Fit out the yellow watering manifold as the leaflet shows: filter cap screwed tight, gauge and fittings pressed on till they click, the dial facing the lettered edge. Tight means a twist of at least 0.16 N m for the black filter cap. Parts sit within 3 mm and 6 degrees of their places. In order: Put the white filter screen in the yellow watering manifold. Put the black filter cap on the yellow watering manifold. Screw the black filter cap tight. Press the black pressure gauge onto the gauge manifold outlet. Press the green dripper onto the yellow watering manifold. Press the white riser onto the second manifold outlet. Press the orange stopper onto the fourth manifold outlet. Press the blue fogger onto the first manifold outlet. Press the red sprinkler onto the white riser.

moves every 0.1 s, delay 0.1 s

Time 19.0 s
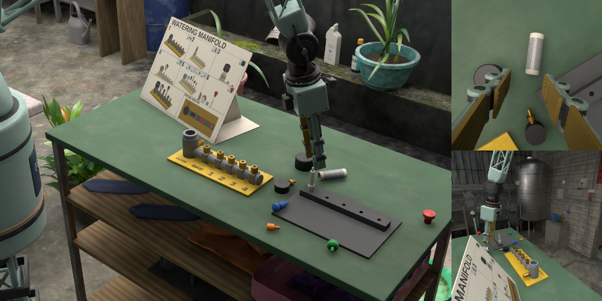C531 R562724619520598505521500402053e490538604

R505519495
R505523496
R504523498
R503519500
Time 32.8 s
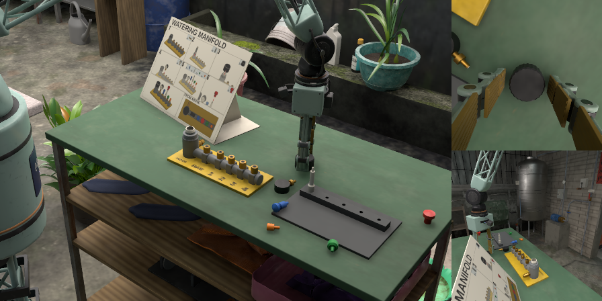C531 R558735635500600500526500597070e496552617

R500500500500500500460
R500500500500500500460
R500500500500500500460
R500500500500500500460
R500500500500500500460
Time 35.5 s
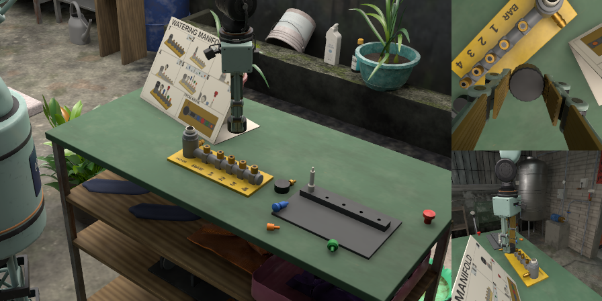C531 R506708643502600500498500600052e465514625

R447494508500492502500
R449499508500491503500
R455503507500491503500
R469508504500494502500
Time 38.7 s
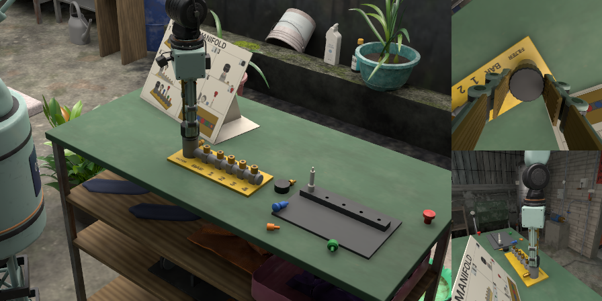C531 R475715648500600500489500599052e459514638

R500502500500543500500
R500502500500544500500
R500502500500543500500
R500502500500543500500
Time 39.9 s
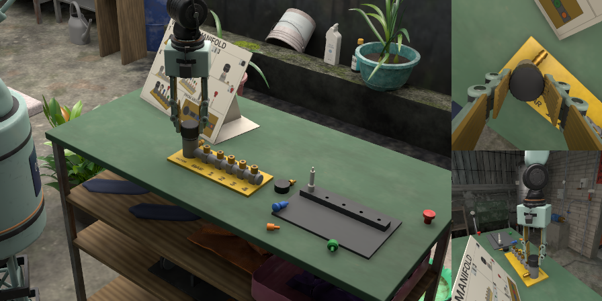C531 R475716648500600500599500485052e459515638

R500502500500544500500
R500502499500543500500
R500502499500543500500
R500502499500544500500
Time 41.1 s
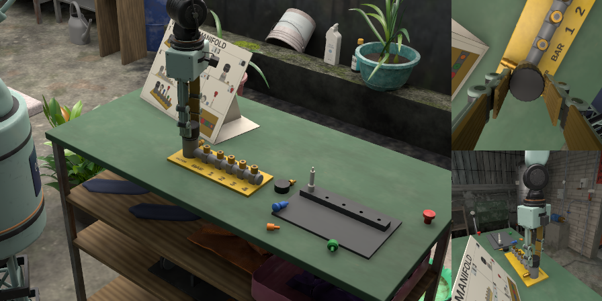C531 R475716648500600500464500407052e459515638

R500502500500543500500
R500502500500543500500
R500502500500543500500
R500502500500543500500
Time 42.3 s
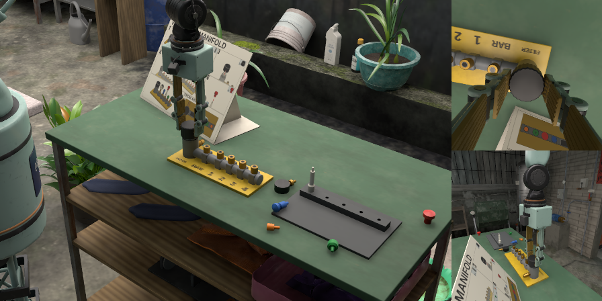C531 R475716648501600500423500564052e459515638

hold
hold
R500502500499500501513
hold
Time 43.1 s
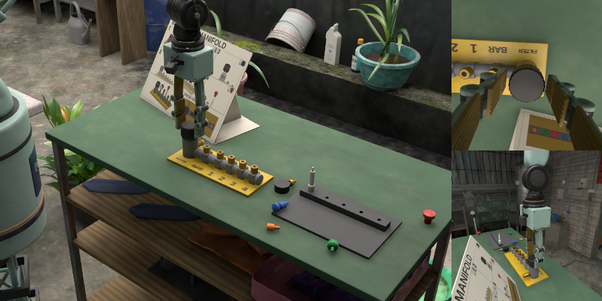C531 R475717647500600500428500570066e460515638

R500500500500491500500
R500500500500475500500
R500500500500463500500
R500500500500458500500
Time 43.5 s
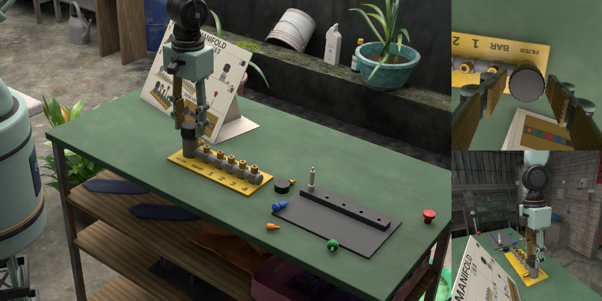C531 R475717648500600500418500558066e460515638

R500500500500458500500
R500500500500458500500
R500500500500459500500
R500500500500459501500
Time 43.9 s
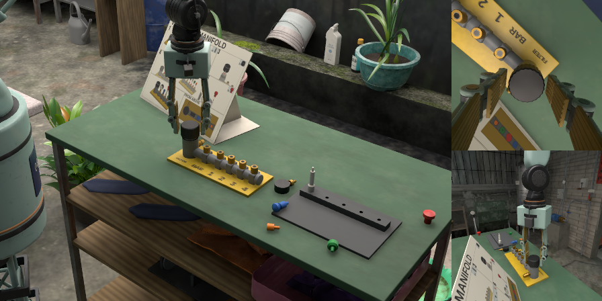C531 R475717648500600499400500508066e459515639

R500500500500458501500
R501500500501458500500
R500500500501458500500
R500500500500458500500
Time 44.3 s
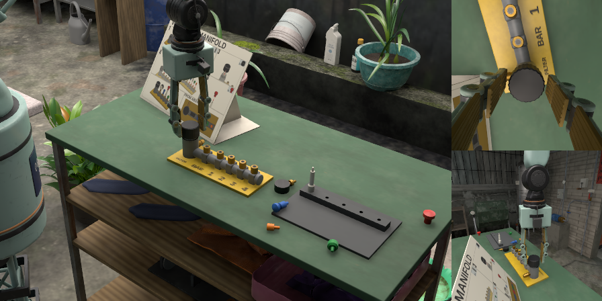C531 R475717648500600500417500444066e460515638

R500500500500458501500
R500500500500458501500
R500500500500457500500
R500500500500458500500
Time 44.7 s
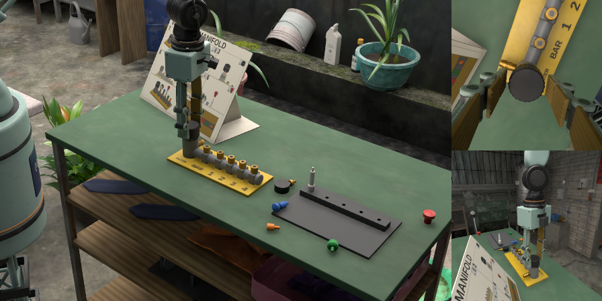C531 R475717647500600500464500407066e460515638

R500500500500459500500
R500500500500457500500
R500500500500456500500
R500500500500457500500
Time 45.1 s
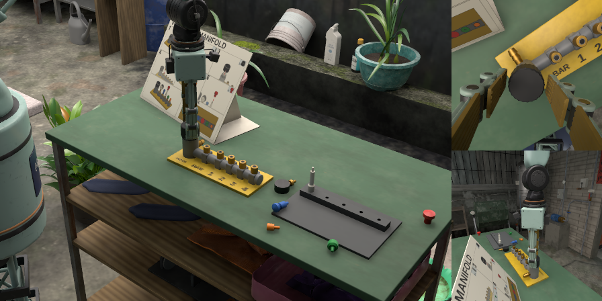C531 R475717647500600500525500403066e460515638

R500499500500457501500
R500500500500457501500
R500500500500455500500
R500500500500455500500
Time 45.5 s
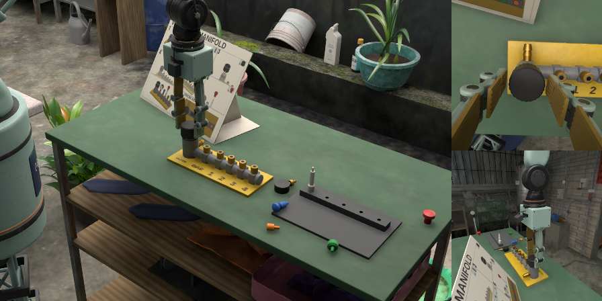C531 R475716648500600499577500436066e459515638

R500499500500457500500
R501500500500457501500
R500500500500456501500
R500500500500456500500
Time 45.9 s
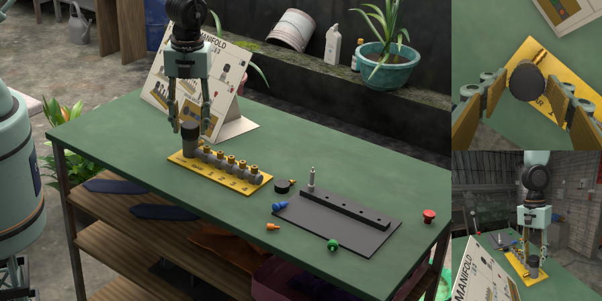C531 R475716647500600499600500494066e459515638

R500500500501457500500
R500500500501462500500
R500500500500475500500
R500500500
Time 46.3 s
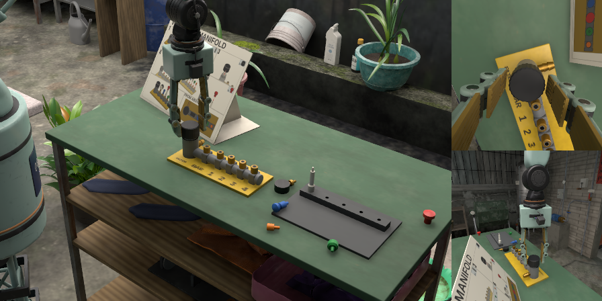C531 R475717647500600500585500552066e459515638

hold
hold
hold
R500500500500500500460
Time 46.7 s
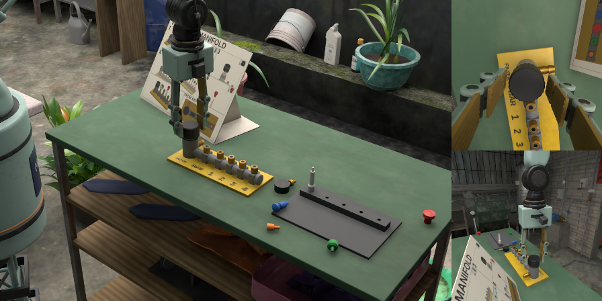C531 R475717647500600500581500559066e459515638

R500500500500500500460
R500500500500500500460
R500500500500500500460
R500500500500500500490
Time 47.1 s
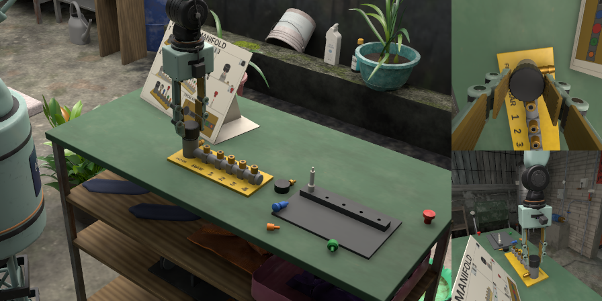C531 R475717647500600499581500559053e459515638

R500500500500500500490
R500500500500504500490
R500500500500519500500
R500500500500534500500
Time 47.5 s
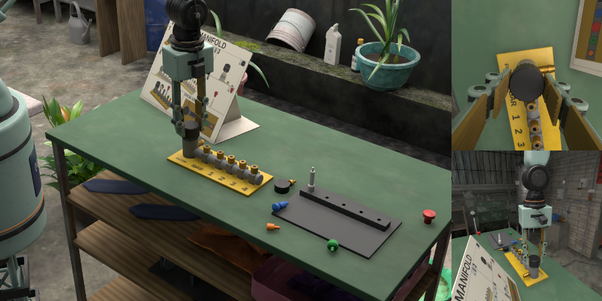C531 R475717647500600499584500555052e459515638

R500500500500541500500
R500500500500543500500
R500500500500543500500
R500500500500543500500
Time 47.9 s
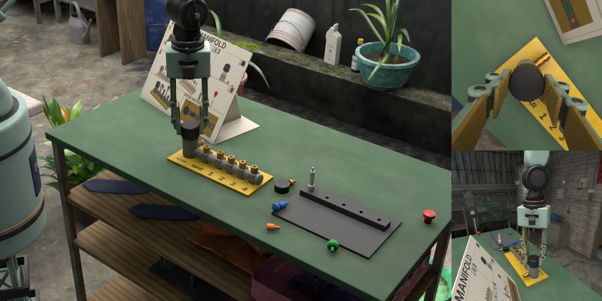C531 R475717647500600500600500506052e460515638

R500500500500544500500
R500500500500544500500
R500500500500544500500
R500500500500543500500
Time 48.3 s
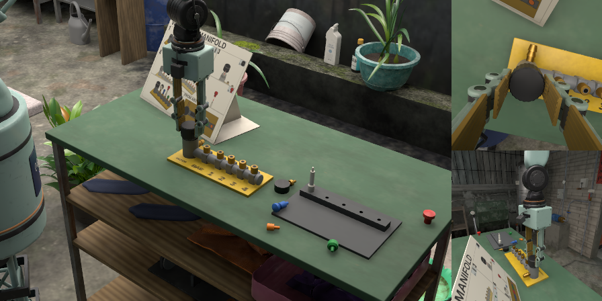C531 R475717647500600500584500446052e460516638

R500500500500544500500
R500500500500544500500
R500500500500543500500
R500500500500542500500
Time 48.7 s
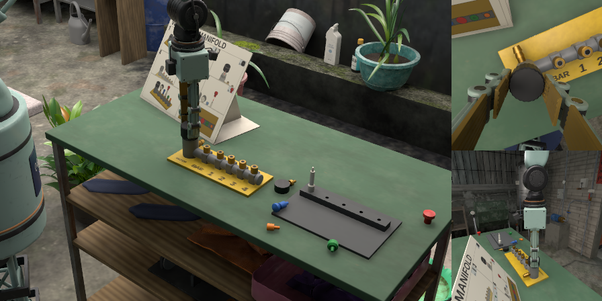C531 R475717648500600500535500406052e460516638

R500500500500542500500
R500500500500542500500
R500500500500542500500
R500500500499542500500
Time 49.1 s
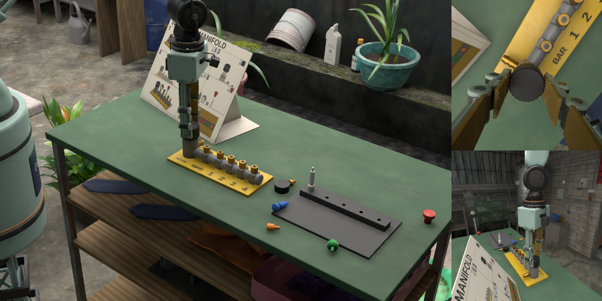C531 R475717648500600500467500406052e460516638

R500500500499542500500
R500500500500544500500
R500500499500545500500
R500500499500543500500
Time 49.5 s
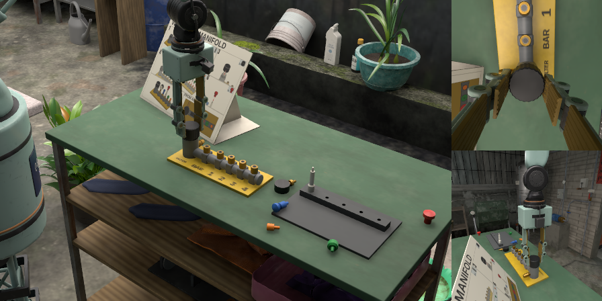C531 R475717648500600501419500441052e460516638

R500500499499541500500
R500500499499541500500
R500500500499542500500
R500500499499542500500
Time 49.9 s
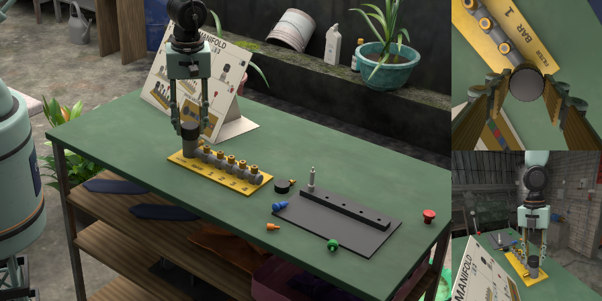C531 R475717648500600500400500490052e460516638

R500500499500542500500
R500500499500542500500
R500500499500541500500
R500500499499529500500
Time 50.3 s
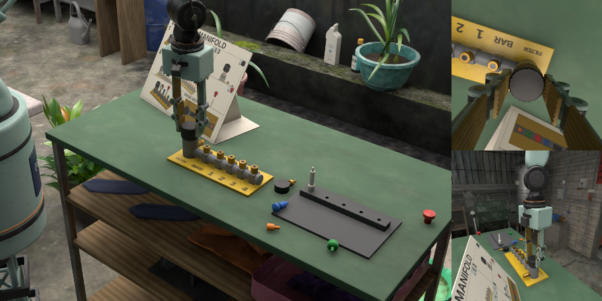C531 R475717648500600501417500556052e460516638

R500500499499513500500
hold
R500500500500500500500
hold
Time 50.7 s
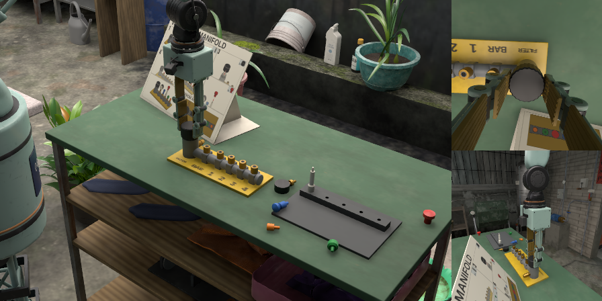C531 R475717648500600500429500570052e460516638

hold
R500500499500500500514
hold
hold
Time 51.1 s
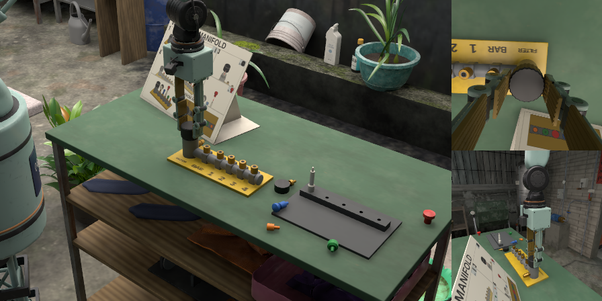C531 R475717647500600500429500571058e460516638

hold
R500500501500499500500
R500500500500488500500
R500500500500471500500
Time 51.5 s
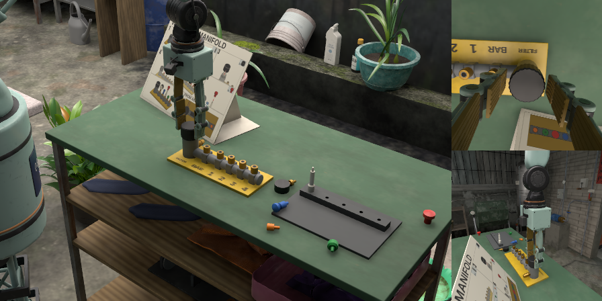C531 R475717648500600500428500569066e460516638

R500500500500461500500
R500500500500458500500
R500500500500458500500
R500500500500459501500
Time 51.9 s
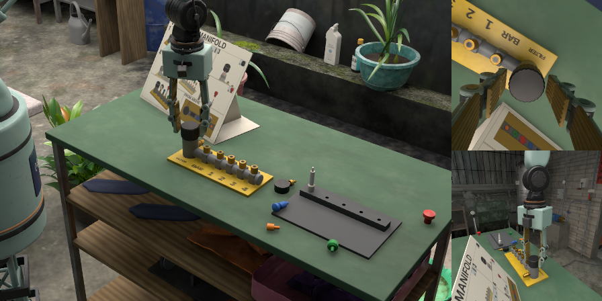C531 R475717647501600500402501521066e460516639

R500500500500460501500
R500500500500459500500
R500500500500459500500
R500500501500459500500
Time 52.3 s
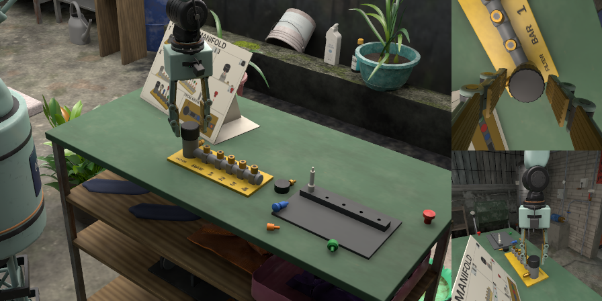C531 R475717647500600500407500462066e460516638

R501500500500459501500
R500499500500458501500
R500499500500458500500
R500500500500458500500
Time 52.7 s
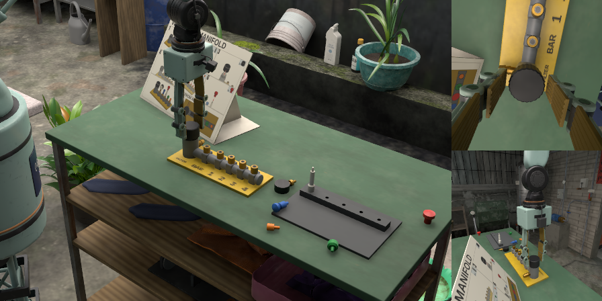C531 R475717648500600500445500416066e460516638

R500501500500458500500
R500500500500458500500
R500500500500458501500
R500499500500459501500
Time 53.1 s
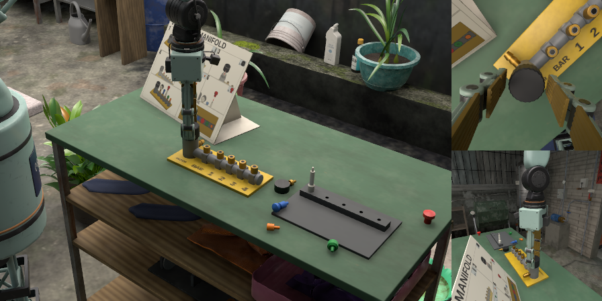C531 R475717648500600499503499400066e460516639

R501500500500458501500
R500500500501457500500
R500500500501457500500
R500500500500456500500
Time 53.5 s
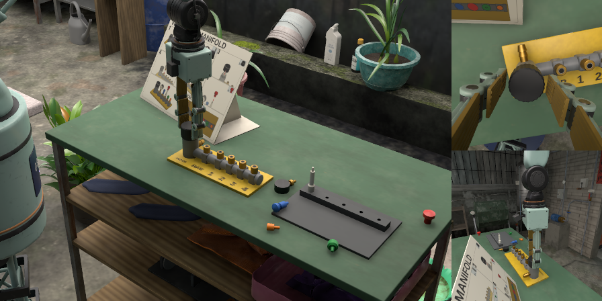C531 R475717648500600500560500420066e460516638

R500500500500456500500
R500500500500457500500
R500500500500458500500
R500500500500458500500
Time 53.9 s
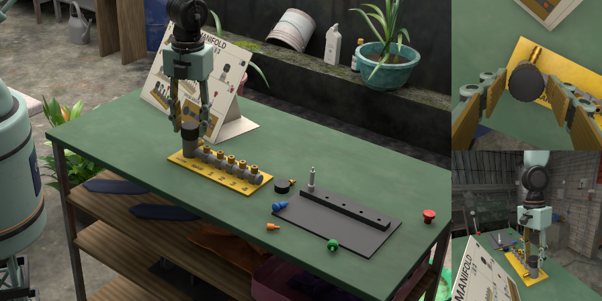C531 R475717648500600500593500464066e460516639

R500500500500457501500
R500500500500457501500
R500500500500457500500
R500500500500460500500
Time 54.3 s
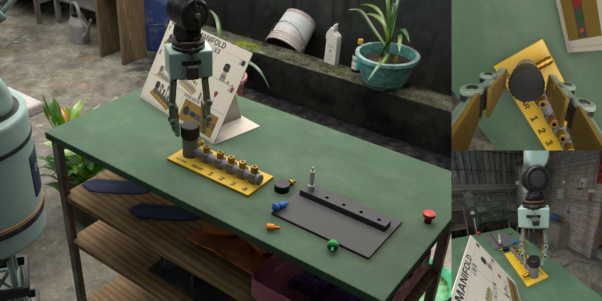C531 R475717648500600499597500524066e460516639

R500500500500475500500
hold
hold
hold
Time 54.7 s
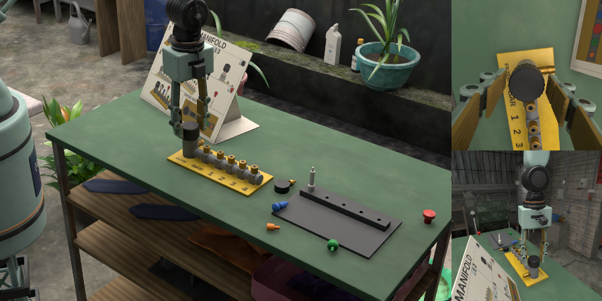C531 R475717648500600499581500559066e460516639

hold
R500500500500500500460
R500500500500500500460
R500500500500500500460
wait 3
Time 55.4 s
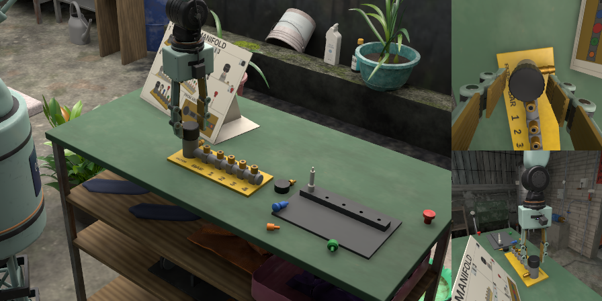C531 R475717648500600499581500559066e460516639

R500500500500500500460
R500500500500500500490
R500500500500503500490
R500500500500517500490
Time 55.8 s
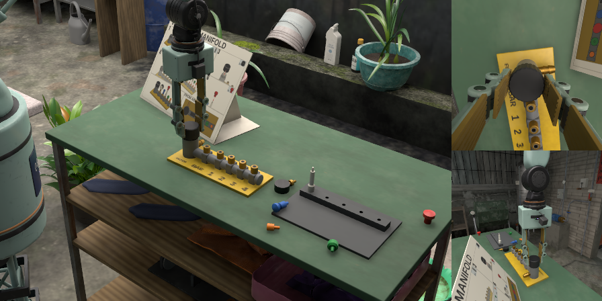C531 R475717648500600499581500559052e460516639

R500500500501533500500
R500500500500542500500
R500500500500544500500
R500500500500544500500
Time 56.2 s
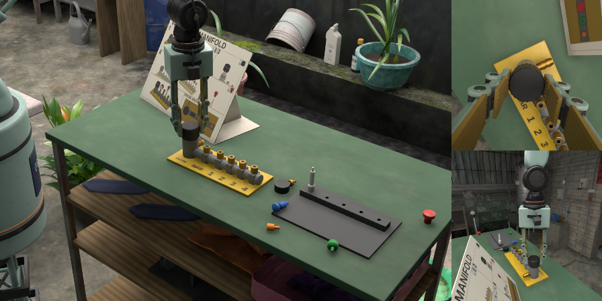C531 R475717647500600500595500530052e460516638

R500500500500543500500
R500500501499543500500
R500500500499543500500
R500500500500544499500
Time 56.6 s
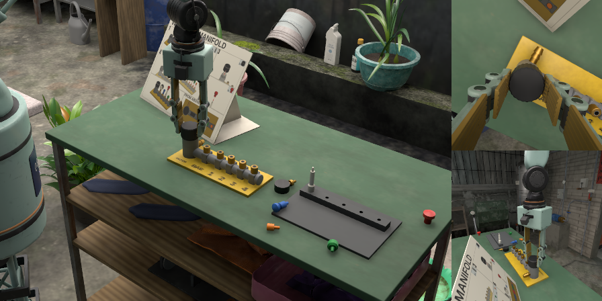C531 R475717648500600500592500461052e460516639

R500500500500545499500
R501500500500544500500
R501500500500543501500
R500500500500543499500
